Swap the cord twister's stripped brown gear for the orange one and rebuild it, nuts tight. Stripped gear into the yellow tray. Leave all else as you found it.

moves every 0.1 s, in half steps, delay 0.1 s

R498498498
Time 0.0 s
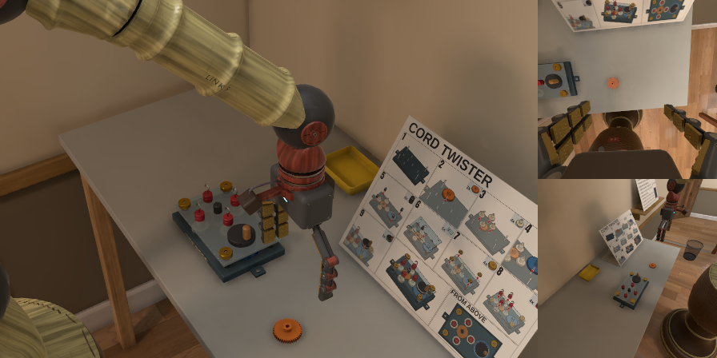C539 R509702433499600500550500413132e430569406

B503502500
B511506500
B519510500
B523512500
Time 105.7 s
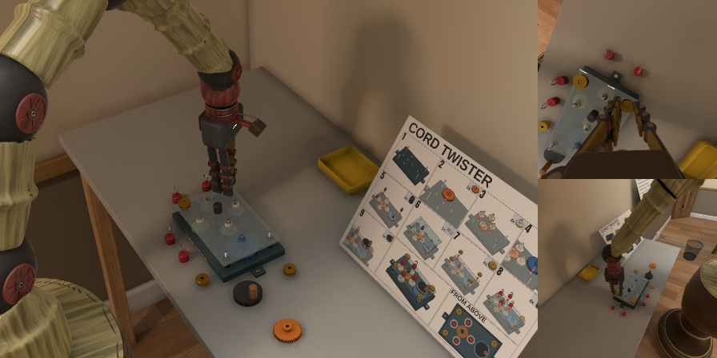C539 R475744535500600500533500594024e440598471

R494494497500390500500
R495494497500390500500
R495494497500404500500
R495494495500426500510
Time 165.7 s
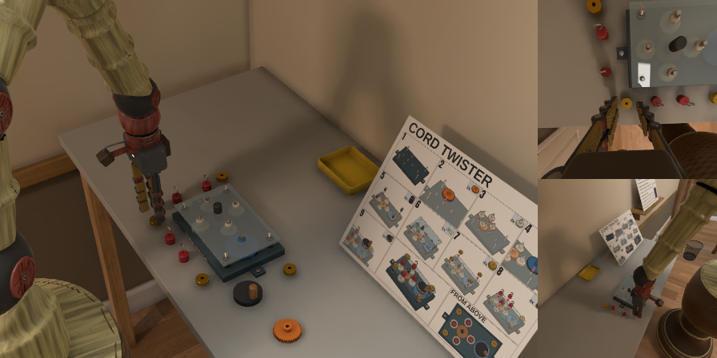C539 R438747520500600500554500416036e422589464

R579460491
R598464490
R600468490
R591474489
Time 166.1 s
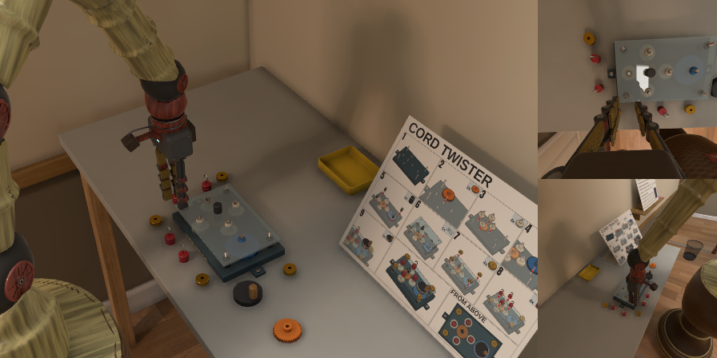C539 R454739519499600500554501416030e428586459

R571484490
R550496493
R526512496
R510524499
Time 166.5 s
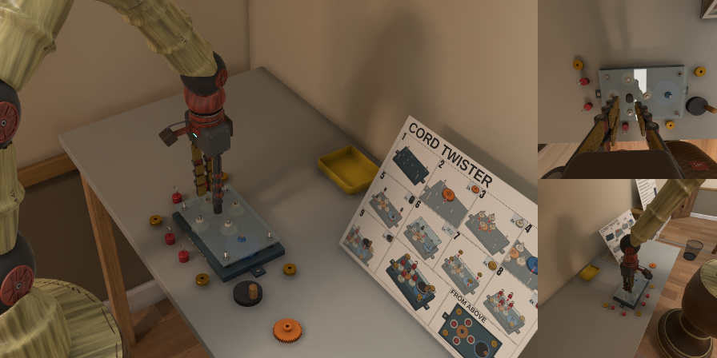C539 R470736518499600500554501416030e435586457

R502528498
R499524496
R497520496
R500516498
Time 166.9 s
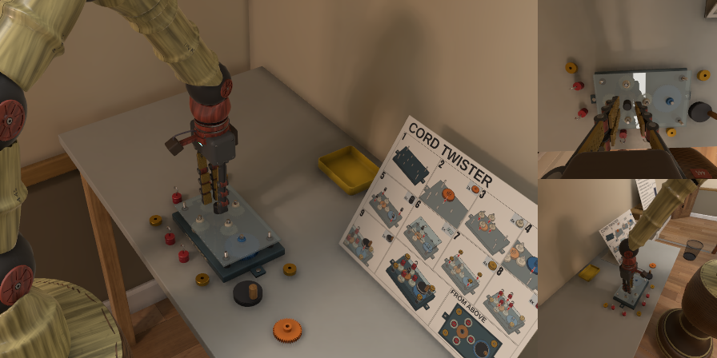C539 R471742518499600500554500416030e438590461

R500508498
hold
hold
R497496496500500500470
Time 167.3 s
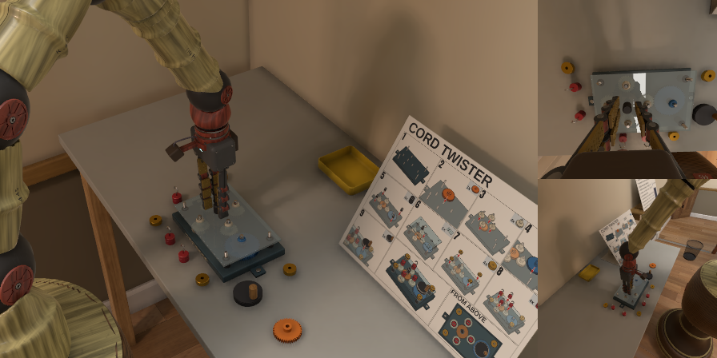C539 R471744518500600500554500416030e438591462

hold
hold
hold
hold
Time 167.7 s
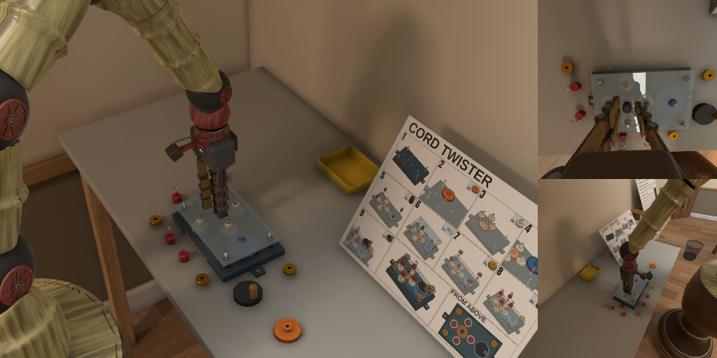C539 R471744518500600500554500416026e438591462

hold
hold
hold
R500496498
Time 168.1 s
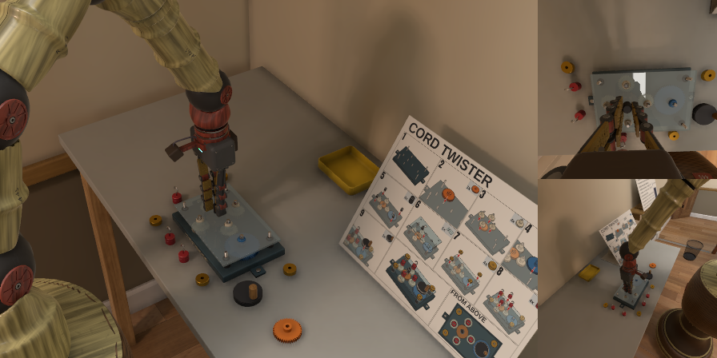C539 R471744518500600500554500416017e438591462

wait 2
R500486498
R500474498
R502462498
R504454499
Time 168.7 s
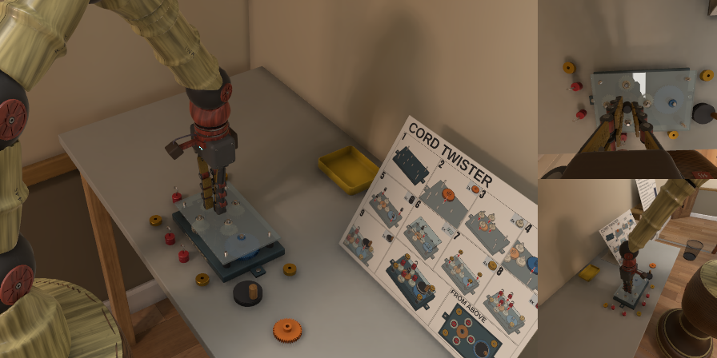C539 R471742518500600500554500416016e438590461

R518460514
R536470527
R559486544
R573498556
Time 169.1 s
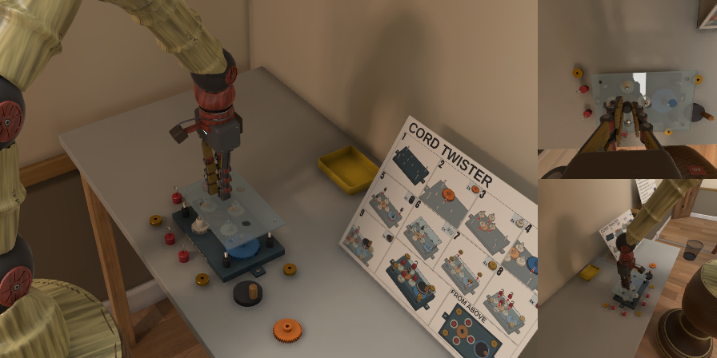C539 R475735521500600500554500416016e438588460

R579504562
R582502563
R575506558
R563512548
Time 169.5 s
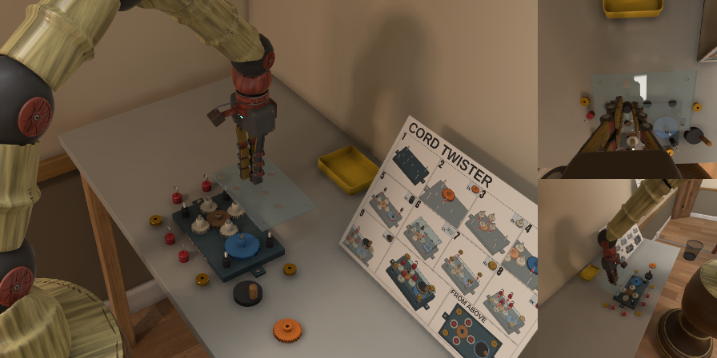C539 R492736534499600499554500416016e447597468

R543524532
R523536517
R507550505
R500554498
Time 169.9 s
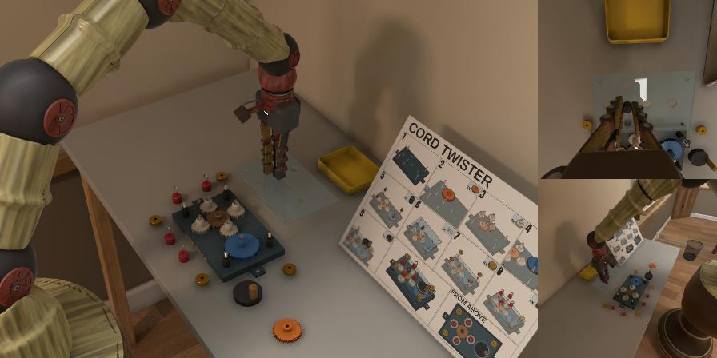C539 R502742543499600499554500416016e454607475

R497544496
R498528498
R498516498
R497510496
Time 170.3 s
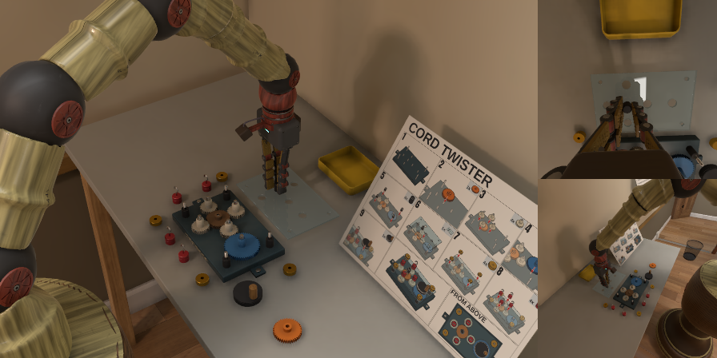C539 R502752543499600500554500416016e456613478

hold
hold
hold
R500498498502500500514
hold
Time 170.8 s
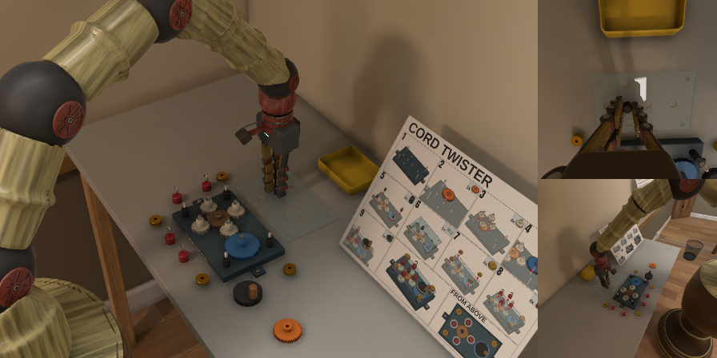C539 R502754543500600500554500416016e456614478

hold
hold
hold
hold
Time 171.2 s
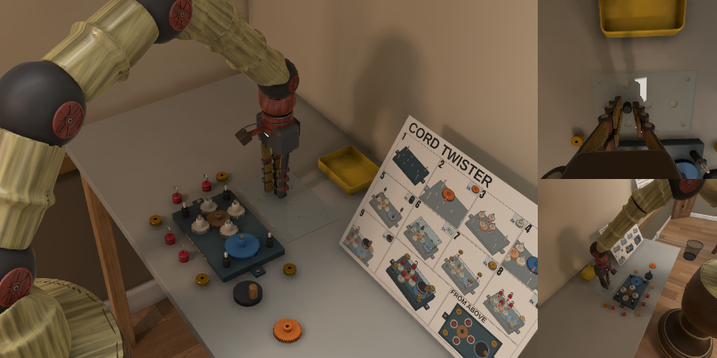C539 R502754543500600500554501416024e456614478

hold
hold
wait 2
R499486496
R497476496
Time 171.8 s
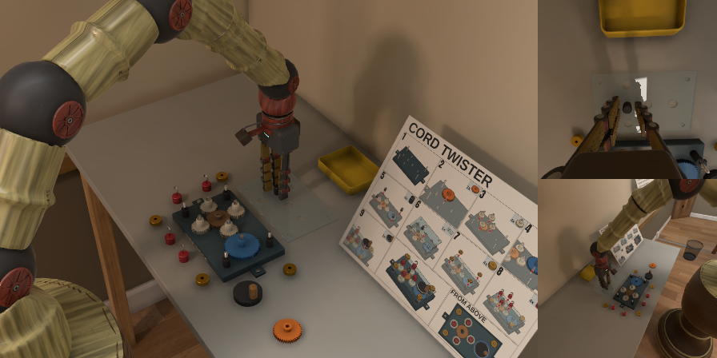C539 R502754543500600501554501416030e456614478

R495462495
R486454488500500500496
R470454474
R450462459
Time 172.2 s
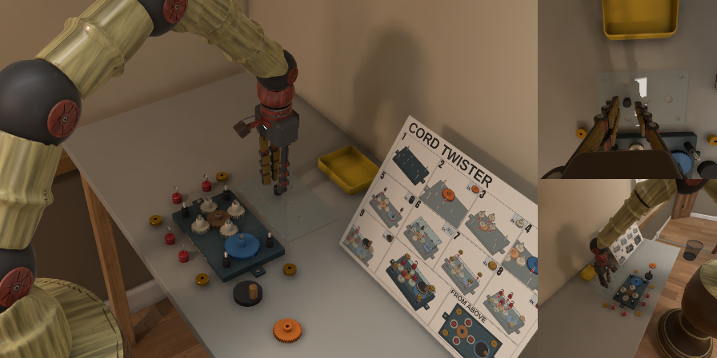C539 R501748542500600501554501416030e454609475

R434468445
R425472438498500500500
R422476434
R424480436
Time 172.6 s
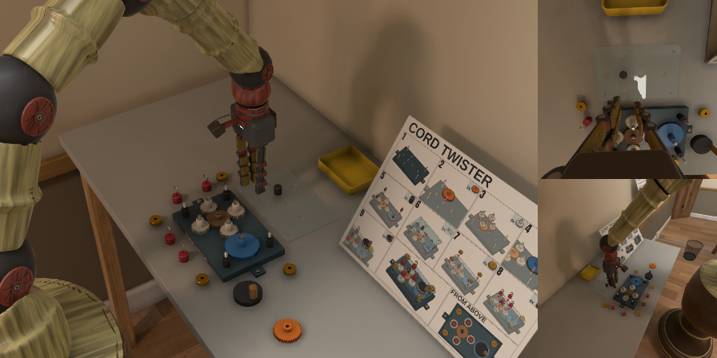C539 R488741532500600501554500416026e446597468

R433486443
R443496454
R462510471
R479526483
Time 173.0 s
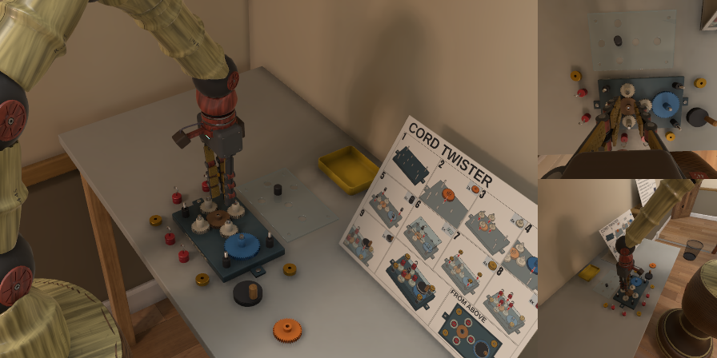C539 R473739520501600501554500416026e438589460

R493534491
R497536494
R500526498
R499516496
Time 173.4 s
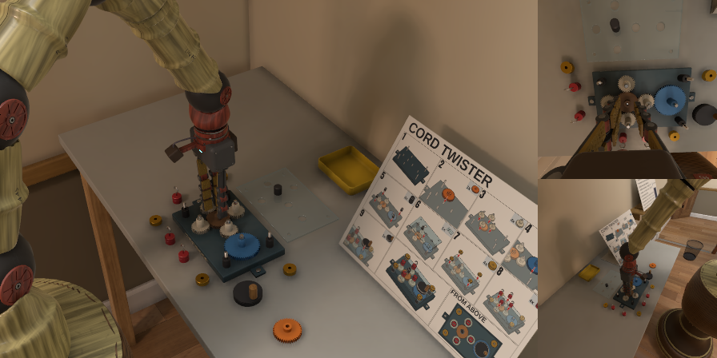C539 R471746518500600500554500416026e439592463

R499506496
hold
hold
R500496498500500500474
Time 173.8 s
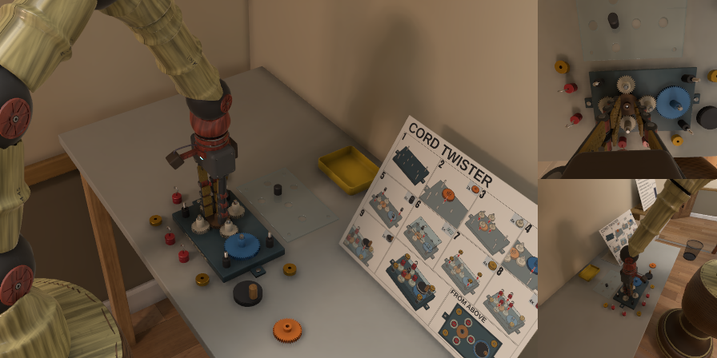C539 R471749518500600500554500416026e439594464

hold
hold
R498496498
hold
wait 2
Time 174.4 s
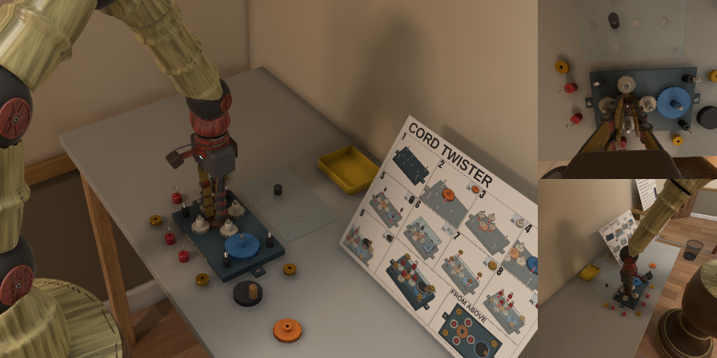C539 R471749518500600500554500416015e439594464

hold
hold
R500496498
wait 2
R500488498
R500476498
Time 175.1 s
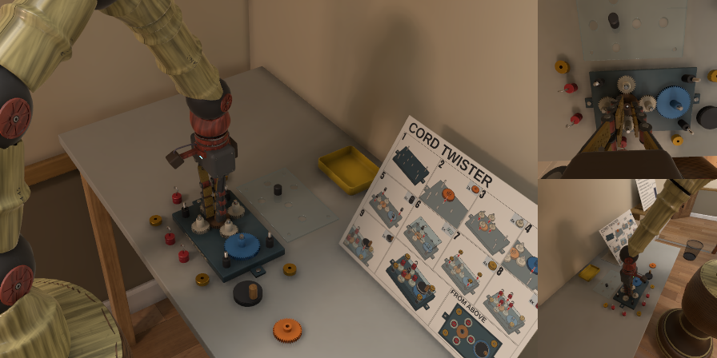C539 R471749518500600500554500416014e439594464

R500462498
R500454498
R508454503
R521460509
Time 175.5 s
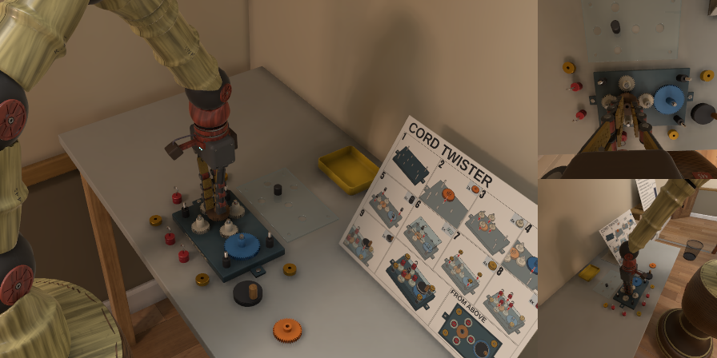C539 R471742518500600500554500416014e437590461

R545472522
R565484533
R579494541
R587498544
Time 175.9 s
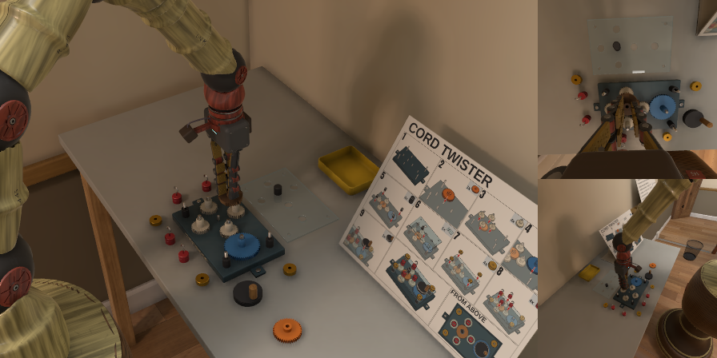C539 R480736523499600500554500416014e441591461

R589498546
R589496546
R587496546
R589496546
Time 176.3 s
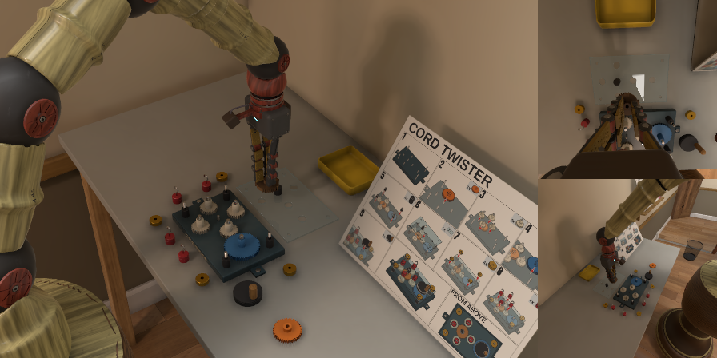C539 R499737533499600499554500416014e451599468

R589498546
R589498546
R587498546
R587498546
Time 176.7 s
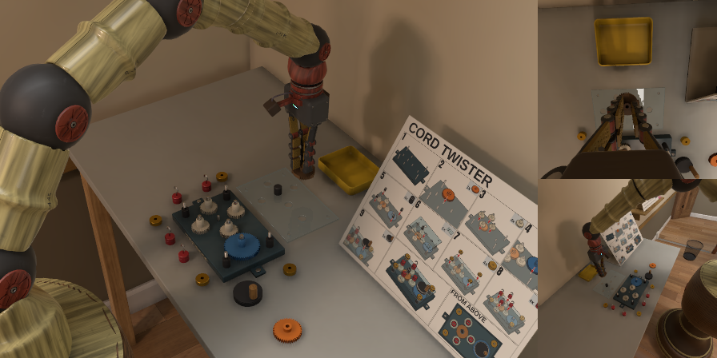C539 R518737544499600499554500416014e462612475

R585500543
R576504540
R557514530
R537524519
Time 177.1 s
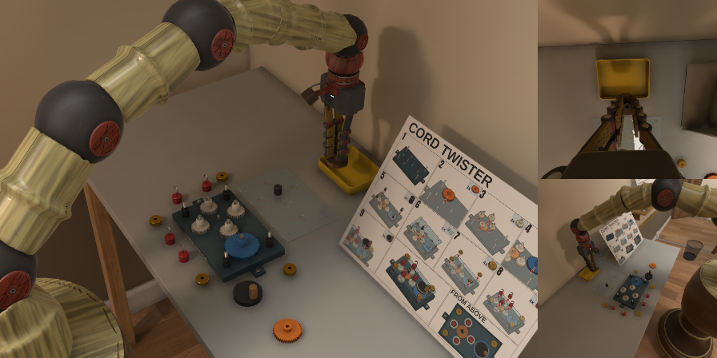C539 R537738554499600499554500416014e472629481

R517524508
R504516499
R497508496
hold
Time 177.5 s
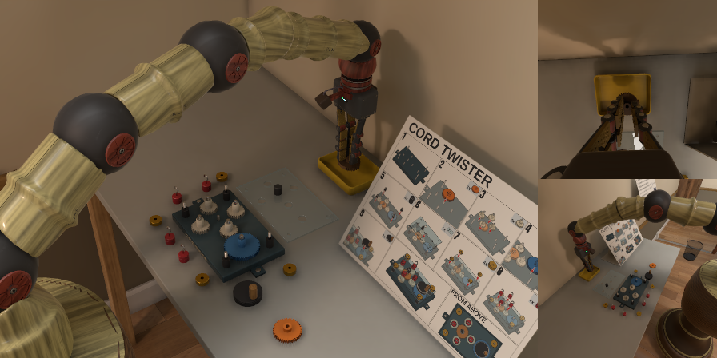C539 R542744557499600500554500416014e475638483

hold
hold
R497510496
R497524496
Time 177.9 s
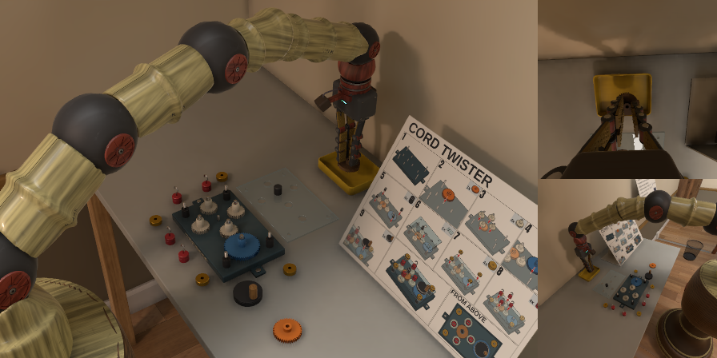C539 R542744557500600500554500416014e475638483

R497532496
R500528498
R500520498
R497512496
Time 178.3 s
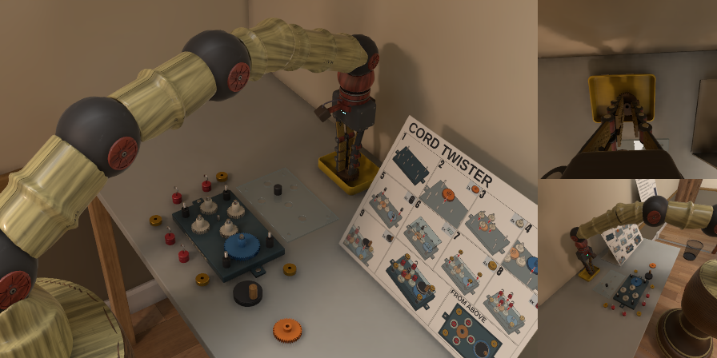C539 R542751557499600500554500416014e476642484

R497504494
hold
hold
hold
R497498496502500500512
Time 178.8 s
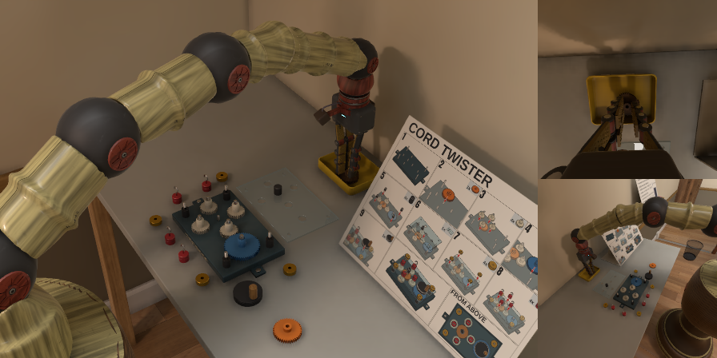C539 R542753557500600500554500416014e476643484

hold
R499498496500500500500
hold
hold
